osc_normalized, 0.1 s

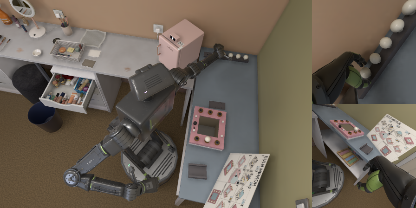R 236 -243 119, -18 20 -96, 65 76 3, 26, tips 15 18 124, 15 75 126, 6 43 74, -10 40 66, -21 39 59. L 7 897 48, -31 19 -93, 16 -96 -25, 49, tips 15 -15 125, 24 -78 125, 6 -79 125, -10 -40 66, -21 -39 60. Base. Camera 406 -414 1441, -31 38 -87, 78 62 0

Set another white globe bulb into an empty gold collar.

[0.000, 0.000, 0.000, 0.000, 0.000, 0.000, 0.45, 0.000, 0.000, 0.000, 0.000, 0.000, 0.000, 0.000, 0.000, 0.000, 0.000, 0.000, 0.000, 0.000, 0.000, 0.000, 0.000, 0.000, 0.000, 0.000, 0.000, 0.000, 0.31, 0.001, -0.074, 0.000, 0.000, 0.075, 0.000, 0.000, 0.075, 0.000, 0.000, 0.000, 0.000, 0.000, 0.000, 0.000, 0.000, 0.000, 0.000]
